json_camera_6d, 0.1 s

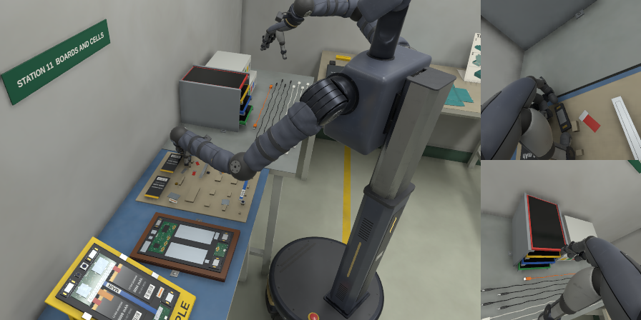R 132 -429 1437, -5 79 61, -67 -48 57, 96, tips 15 -12 123, 21 106 124, 4 106 125, -13 107 122, -28 104 102. L -222 -3 1551, -5 78 62, 2 62 -78, 33, tips 15 -14 109, 15 -80 109, 6 -44 74, -10 -40 66, -21 -39 59. Base. Camera 957, 5 -79 -61
{"right": {"position": [0.132, -0.429, 1.437], "rotation": [-0.740, 0.383, -0.553, -0.672, -0.475, 0.569], "gripper": 0.096, "thumb": [0.015, -0.012, 0.123], "index": [0.021, 0.106, 0.124], "middle": [0.004, 0.106, 0.125], "ring": [-0.013, 0.107, 0.122], "little": [-0.028, 0.104, 0.102]}, "left": {"position": [-0.222, -0.003, 1.551], "rotation": [0.999, 0.020, 0.048, 0.025, 0.622, -0.783], "gripper": 0.033, "thumb": [0.015, -0.014, 0.109], "index": [0.015, -0.080, 0.109], "middle": [0.006, -0.044, 0.074], "ring": [-0.010, -0.040, 0.066], "little": [-0.021, -0.039, 0.059]}, "base": [0.000, 0.000, 0.000]}

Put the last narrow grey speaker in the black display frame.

{"right": {"position": [0.131, -0.429, 1.437], "rotation": [-0.739, 0.383, -0.553, -0.672, -0.475, 0.569], "gripper": 0.096, "thumb": [0.015, -0.012, 0.123], "index": [0.021, 0.106, 0.124], "middle": [0.004, 0.106, 0.125], "ring": [-0.013, 0.107, 0.122], "little": [-0.028, 0.104, 0.102]}, "left": {"position": [-0.222, -0.002, 1.552], "rotation": [0.999, 0.021, 0.047, 0.024, 0.621, -0.783], "gripper": 0.031, "thumb": [0.016, -0.016, 0.108], "index": [0.016, -0.078, 0.108], "middle": [0.006, -0.043, 0.073], "ring": [-0.010, -0.041, 0.066], "little": [-0.022, -0.039, 0.059]}, "base": [0.000, 0.000, 0.000]}
